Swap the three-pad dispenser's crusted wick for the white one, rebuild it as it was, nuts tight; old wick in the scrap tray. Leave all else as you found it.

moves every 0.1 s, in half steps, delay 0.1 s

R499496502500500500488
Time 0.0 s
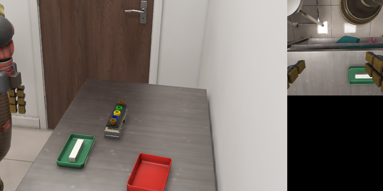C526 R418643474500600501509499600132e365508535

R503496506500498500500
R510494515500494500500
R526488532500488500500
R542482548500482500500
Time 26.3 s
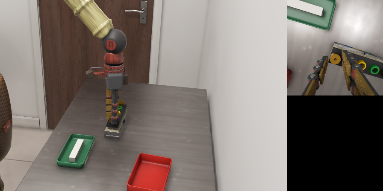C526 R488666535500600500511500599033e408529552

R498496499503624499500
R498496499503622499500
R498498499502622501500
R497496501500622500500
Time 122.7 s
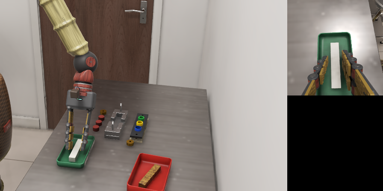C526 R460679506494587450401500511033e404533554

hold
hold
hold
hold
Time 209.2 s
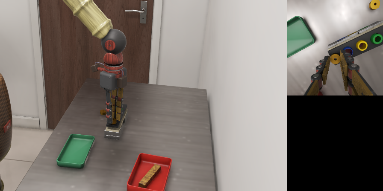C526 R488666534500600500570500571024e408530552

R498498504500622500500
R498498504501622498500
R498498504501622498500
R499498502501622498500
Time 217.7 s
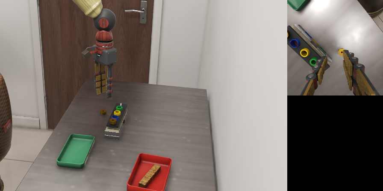C526 R476662573500600499426500568038e398522570

R491562520500480500500
R493550508501492498500
R496530503
R496512498
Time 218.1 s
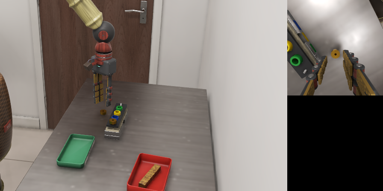C526 R475673576500600500420500560038e402526572

hold
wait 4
R499498497
hold
hold
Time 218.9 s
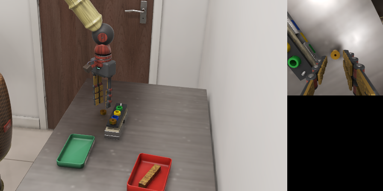C526 R475674576500600500420500560038e403527572

hold
R498504499
R498512499
R496524498
R496530498
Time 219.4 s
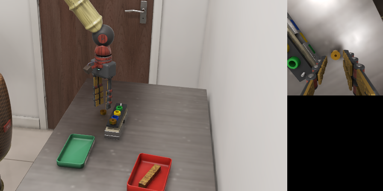C526 R475676576500600500420500560038e405528572

R496528500
R498518499
R498506499500500500500
hold
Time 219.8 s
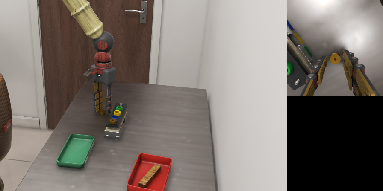C526 R475682576500600500420500560038e407531572

hold
R498496499500500500481
hold
hold
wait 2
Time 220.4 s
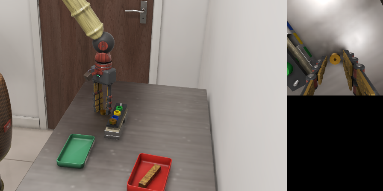C526 R475682576500600500420500560038e407531572

hold
hold
hold
hold
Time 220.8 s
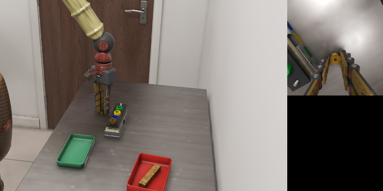C526 R475682576500600500420500560025e407531572

hold
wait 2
R497486496
R497472496
R499446497
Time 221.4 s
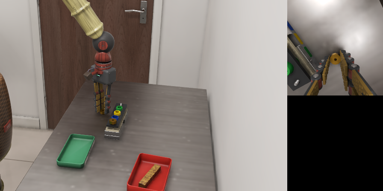C526 R475678576500600500420500560024e406530572

R498426499500498500500
R501412498500490500500
R505412496502478501500
R513428493502458501500
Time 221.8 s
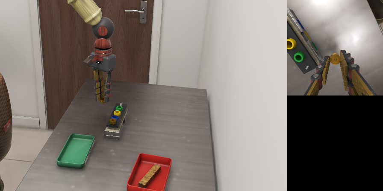C526 R476661576500600500414500551024e398522571

R517450493499438502500
R520470493497420501500
R520482493500406500500
R521490491500400500500
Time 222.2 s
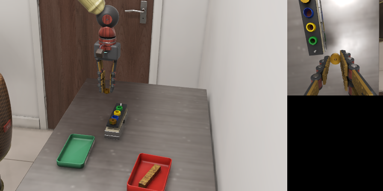C526 R480656575499600500400499502024e398521571

R524494490500398500500
R521498491500398500500
R521498491501398498500
R518506492499404497500
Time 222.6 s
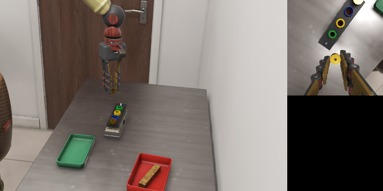C526 R485656573499600500425499434024e401523570

R518512492499412497500
R515522492500430500500
R515526494500448500500
R510522494500468500500
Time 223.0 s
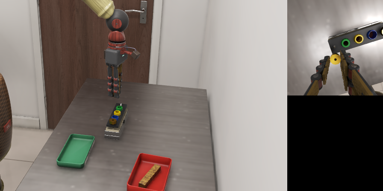C526 R489661572500600500467500405024e405526570

R505516496500484500500
R499506497
hold
hold
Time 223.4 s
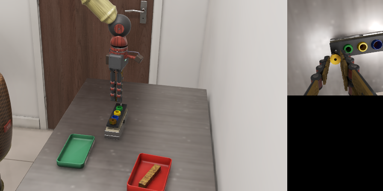C526 R490663572500600500474500403024e407528570

hold
R499496497500498500500
R504496497
R507498495
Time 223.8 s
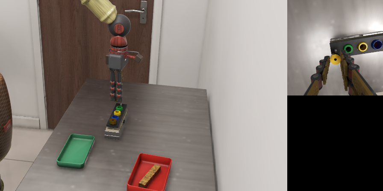C526 R490663571500600500475500403024e407528570

R508498493
R508496493
R507496495
R506498497
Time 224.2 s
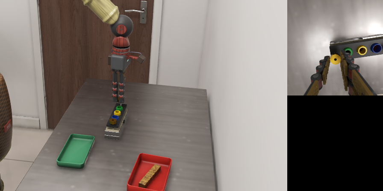C526 R492663570500600500475500403024e409529569

R504502497
R499504497
R497508496
R497506496
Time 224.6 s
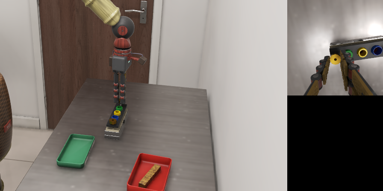C526 R493665570500600500475500403024e410530569

R498502499
R498498499
hold
hold
hold
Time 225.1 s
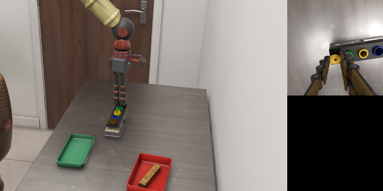C526 R493666570500600500475500403024e410531569

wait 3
R498496499501550498500
R498496499501600498500
R498496499500620500500
R498496499500622500500
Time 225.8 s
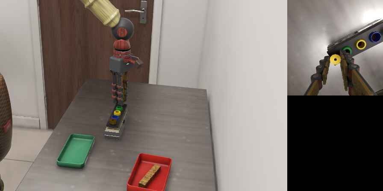C526 R493666570500600499420499439024e410531569

R496496498501622498500
R496496498501622498500
R496496498503622499500
R496496498503624499500
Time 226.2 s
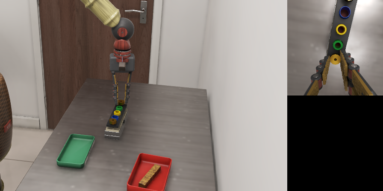C526 R493666570500600500401500512024e410531569

R496496498500624500500
R496496498500622500500
R496496500501622498500
R496496500501622498500
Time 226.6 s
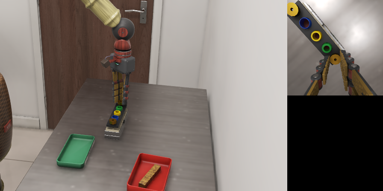C526 R493666570500600499447500585024e410531569

R496496500503622499500
R496496500502624501500
R496496500502624501500
R496496500503622499500
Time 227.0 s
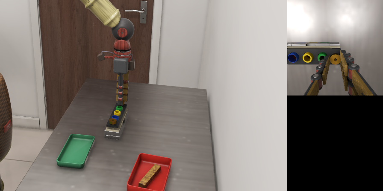C526 R493666570500600499532501595024e410531569

R496496500501622498500
R497496501501622498500
R497496501503622499500
R497496501503624499500
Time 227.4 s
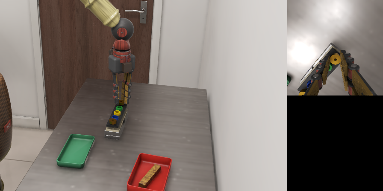C526 R493666570500600500597500525024e410531569

R497496501503624499500
R497496501501622498500
R497496501501622498500
R497496501501622498500
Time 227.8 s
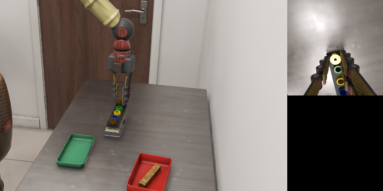C526 R493666570500600500580500440024e410531569

R498496499501622498500
R498496499501614498510
R498496499500574500508
R498496499500530500500
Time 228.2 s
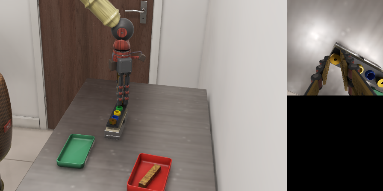C526 R493666570500600500529500404024e410531569

hold
hold
hold
hold
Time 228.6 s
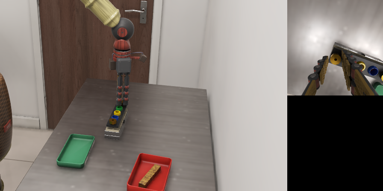C526 R493666570500600500527500404033e410531569

hold
R498496499500450500500
R498496499500402500500
R496496498500380500500
R496498498500378500500
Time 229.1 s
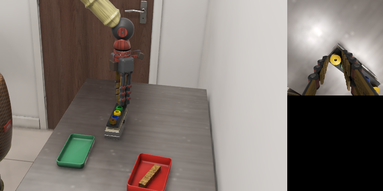C526 R493666570500600500574500432032e410531569

R497496496500376500500
R497496496500376500500
R498496499499378502500
R498498499499378502500
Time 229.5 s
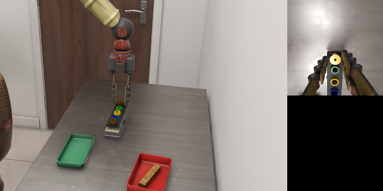C526 R493666570500600499597500525032e410531569

R498498499500376500500
R497496496500376500500
R497494496500378500500
R498496499499378502500
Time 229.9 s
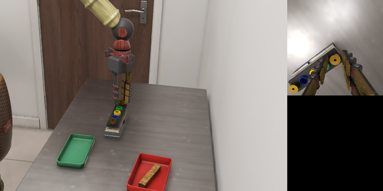C526 R493666570500600500551500586032e410530569

R498496499499378502500
R498498499500378500500
R499496497500378500500
R497496496500376500500
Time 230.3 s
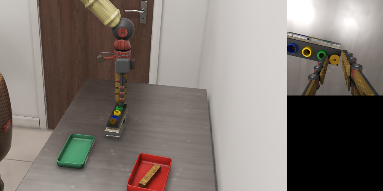C526 R493666570500600500466500594032e410531569

R498496499500376500500
R498496499500378500500
R498496499500378500500
R498496499500378500500
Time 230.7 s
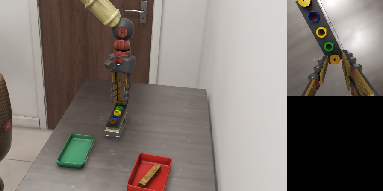C526 R493666570500600500405500533032e410531569

R498496499500378500500
R498496499500376500500
R498496499500376500500
R496498498498378499500
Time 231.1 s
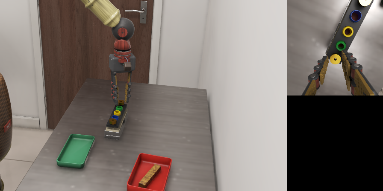C526 R493666570500600500415500447032e410531569

R496496498498378499500
R496496498500386500487
R498496499500426500500
R499498497500470500500
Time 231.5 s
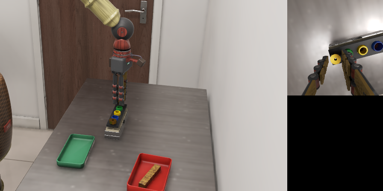C526 R493666570500600500476500403033e410530569

hold
hold
hold
hold
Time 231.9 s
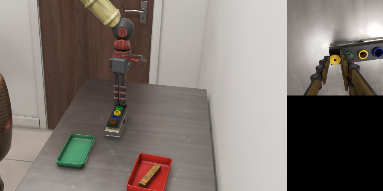C526 R493666570500600499476499403025e410531569

hold
hold
hold
R497496501500550500500
R497496501500600500500
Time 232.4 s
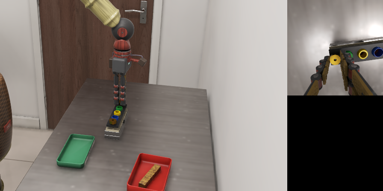C526 R493666570500600499474499404025e410531569

R498496499501622498500
R498496499501624498500
R498496499501624498500
R498496499501622498500
